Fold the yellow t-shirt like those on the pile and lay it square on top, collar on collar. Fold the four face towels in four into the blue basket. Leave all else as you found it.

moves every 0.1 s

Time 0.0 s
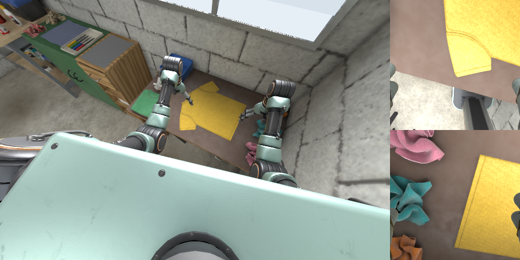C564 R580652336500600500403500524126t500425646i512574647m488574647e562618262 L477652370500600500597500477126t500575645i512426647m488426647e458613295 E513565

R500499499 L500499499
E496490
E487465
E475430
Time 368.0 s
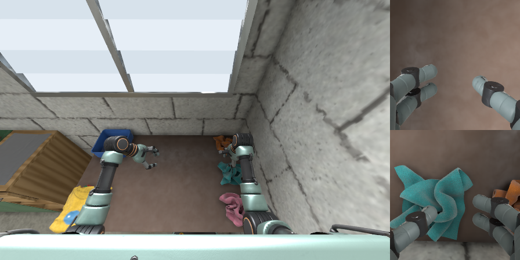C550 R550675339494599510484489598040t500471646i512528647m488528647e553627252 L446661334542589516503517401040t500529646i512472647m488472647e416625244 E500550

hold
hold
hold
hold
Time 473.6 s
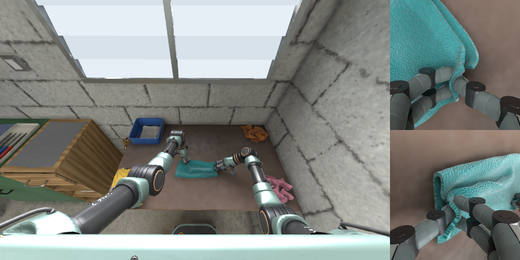C549 R534695337437578502422437501000t500493646i512506648m488503647e567626259 L483698352512598486445518581000t500507642i512490645m488491645e459608288 E500550

R495488495503501497500 L495485494497500494500
R495488496503501497500 L494486494498500494500
R496489497503501497500 L495486495498500495500
R497492498 L497491496498500497500
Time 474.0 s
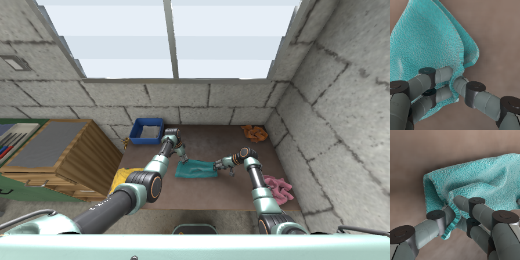C549 R533690336441581507419441499000t500493646i512506648m488503647e565628254 L481692350520597483446525581000t500507642i512490645m488491645e457612285 E500550

hold
L499499499t500478487
hold
hold
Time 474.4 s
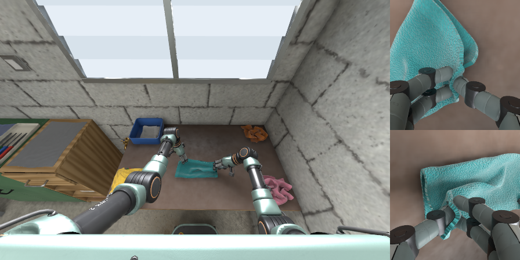C549 R533690336441581507419441499000t500493646i512506648m488503647e564628253 L481692350520596482446526580000t500506642i512490645m488491645e456612285 E500550

hold
Lt500480488i500518491m500518491
Lt500491496i500509496m500509496
Lt500506502i500498500m500497500
Lt500511504i500494502m500493502
Lt500512504i500493502m500493502
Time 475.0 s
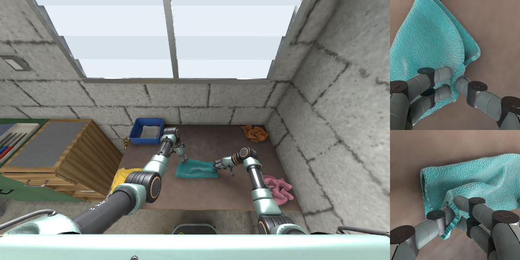C549 R533690336441581507419441499000t500493646i512506648m488502647e565628253 L481692350520596482446526580005t500511643i512488645m488488645e456612285 E500550

Lt500509503m500494502
R500499499 Lt500503501i500498501m500498501
hold
hold
Lt500499499i500500499
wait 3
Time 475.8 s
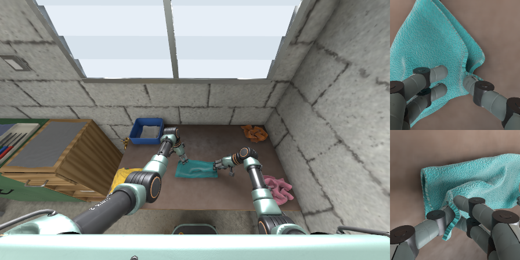C549 R533690336441581507419441499000t500493646i512506648m488502647e565628253 L481692350520596482446526580017t500518645i512484646m488484647e456612285 E500550

L494496505499498499500t500508500i500492500m500492499
L489493511498497498500
L486491514498496497500
L486492513498496497500m500497500
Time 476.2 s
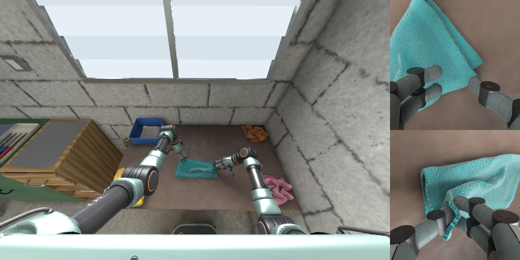C549 R533690336441581507419441499000t500493646i512506648m488502647e565628253 L478690354523595481444529578031t500525645i512477646m488477646e453608290 E500550

L485492513498496497500
L487492512498497498500
L492494507499498499500
hold
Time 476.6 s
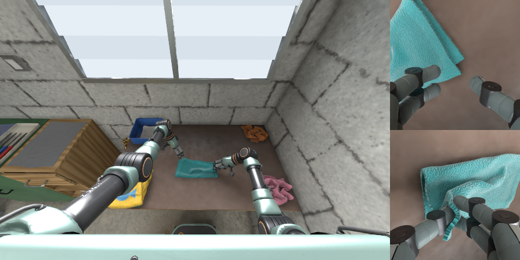C549 R533690336441581507419441499000t500493646i512506648m488502647e565628253 L473687359527594479442533574032t500525645i512476646m488476646e449601298 E500550

hold
hold
hold
hold
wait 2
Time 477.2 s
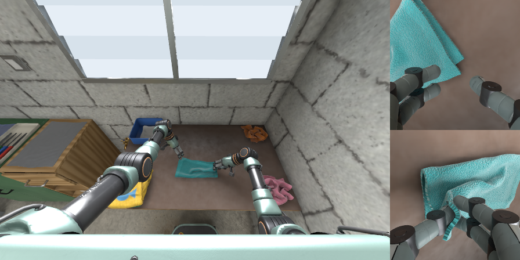C549 R533690336441581507419441499000t500493646i512506648m488502647e565628253 L473687359527594479442533574032t500525645i512476646m488476646e449601298 E500550

hold
R499499498 L499498497
R497499498 L496499496 B501498500
R494499497 L493499495 B502495500
R491499496 L491499495 B504492499
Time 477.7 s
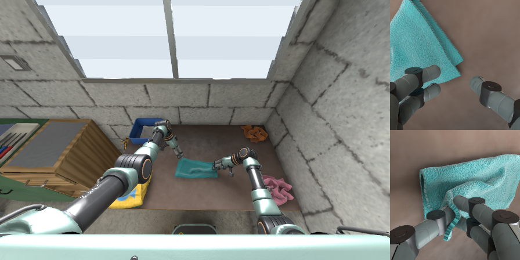C549 R532690336442581507419441499000t500493646i512506648m488502647e564628253 L472687358527594479442533574032t500525645i512476646m488476646e449603297 E500550

R490500495 L491498495500499500500 B505489499
R489500494 L489499493 B505488499
R488499494500499500500 L487499493 B506487499
R485498492 L485499491 B506486499
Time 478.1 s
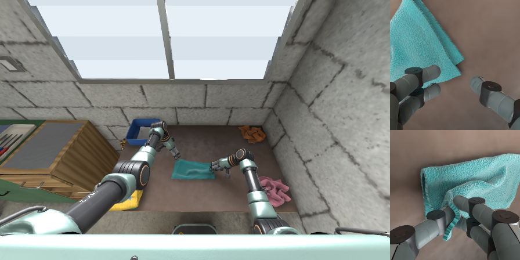C549 R527690333441581507419441499000t500493646i512506648m488502647e560628251 L467687356527594479441533574032t500525645i512476646m488476646e445607292 E500550

R485499492 L485498492 B506486499
R485500493 L485499492 B506486499
R487499494 L487499493 B506487499
R488499495 L489499494 B505489499
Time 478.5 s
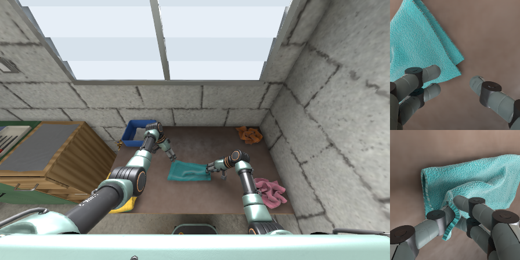C549 R521690331441581507419441498000t500493646i512506648m488502647e555629249 L461687354527594480441533574032t500525645i512476646m488476646e443611289 E500550

R490499495 L491499495 B504491499
R493499496 L492499495 B503493500
R495498497 L494499496
hold
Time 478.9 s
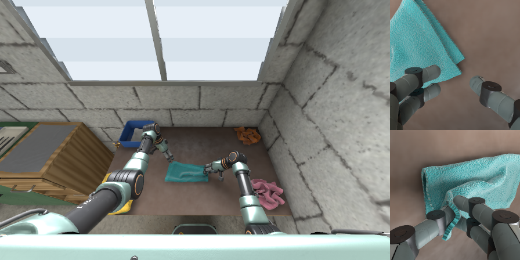C549 R518690330441581507419441499000t500493646i512506648m488502647e552629247 L458687352527594480441533574032t500525645i512476646m488476646e441612286 E500550

R499499498
hold
hold
hold
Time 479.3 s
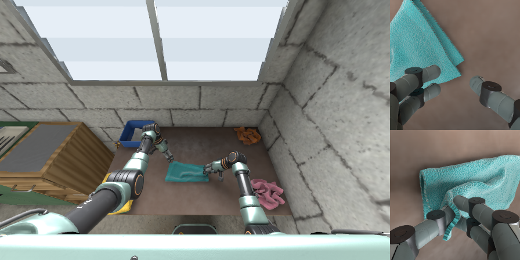C549 R518690330441581507419441498000t500493646i512506648m488502647e553629247 L458687352527594480441533574032t500525645i512476646m488476646e441612287 E500550

L502500498500501501500t500501500i500499500m500498500
L510505494502504504500
L519511489504508508500
L524514485505510510500
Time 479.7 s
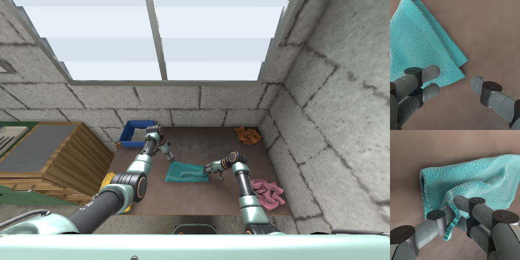C549 R518690330442581507419441498000t500493646i512506648m488502647e553629247 L461690350521596481444528578034t500526645i512475646m488475646e446614284 E500550

L522513487505509510500
L514511491503506507500
L505509497
L500509499
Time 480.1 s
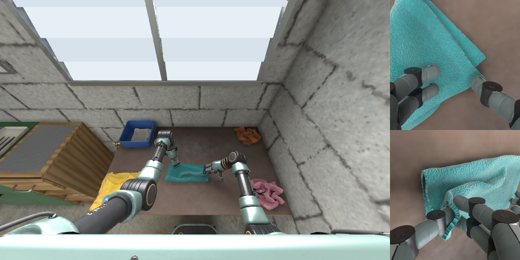C549 R517690330441581507419441498000t500493646i512506648m488502647e552629248 L467695347509598483449519584035t500526645i512475646m488474646e452616281 E500550

L499508500
L499505499
hold
hold
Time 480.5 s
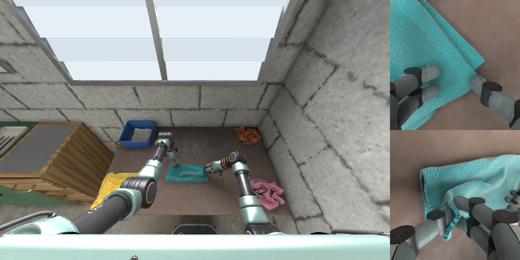C549 R518690330441581507419441498000t500493646i512506648m488502647e553629247 L467698347510598483449519584035t500526645i512475646m488474646e452615281 E500550

hold
hold
hold
hold
L500499500
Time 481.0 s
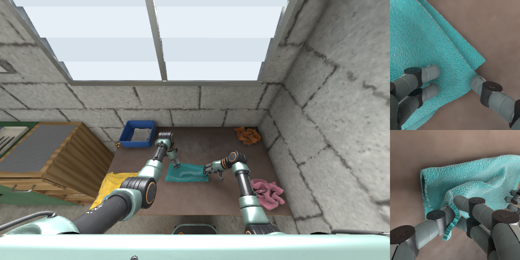C549 R518690330441581507419441498000t500493646i512506648m488502647e553629247 L467698347510598483449519584035t500526645i512475646m488474646e452615281 E500550

hold
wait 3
L500500499
L500501499
L500501498t500501501
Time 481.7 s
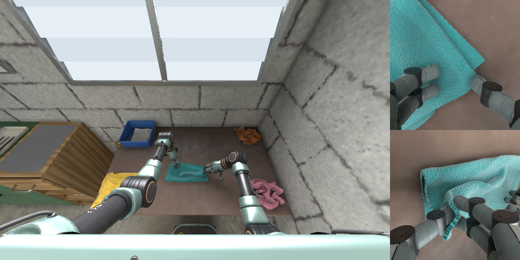C549 R518690330441581507419441498000t500493646i512506648m488502647e553629247 L467698348510598483449519584034t500526645i512475646m488474646e452615282 E500550

L500501498
hold
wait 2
L499501500
L498501503t500502500
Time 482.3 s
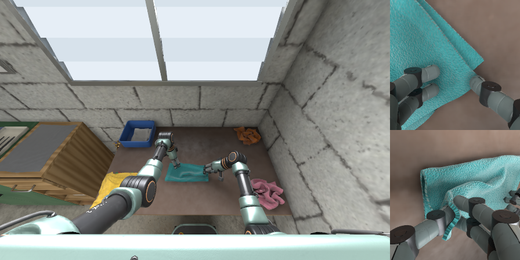C549 R518690330441581507419441498000t500493646i512506648m488502647e553629248 L467698348510598484449519584033t500525645i512475646m488474646e452615283 E500550

L497501506
L496501508t500504501
L496501508t500506501
L496501508t500507502
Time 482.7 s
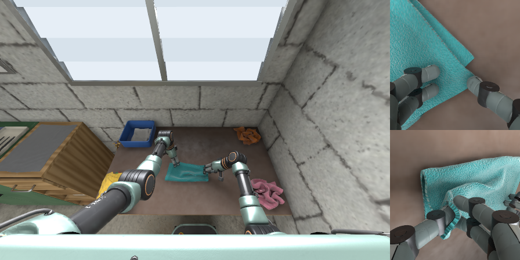C549 R518690330441581507419441498000t500493646i512506648m488502647e553629248 L466699351510598483449519584030t500521644i512475646m488474646e451612287 E500550

L495501508t500509502
L495501509t500511503
L495501509t500512503
L495501509t500513503m500501500
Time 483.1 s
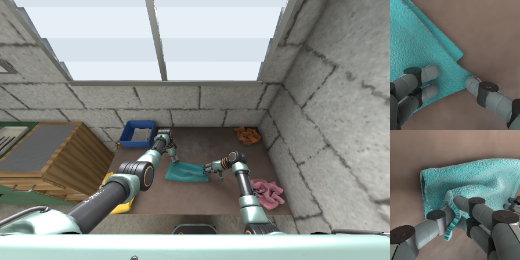C549 R517690330441581507419441498000t500493646i512506648m488503647e552629248 L465699354510598483449520584029t500521644i512475646m488474646e450607293 E500550

L495501508t500515503
Lt500516504
L496501502t500518504
Lt500519504
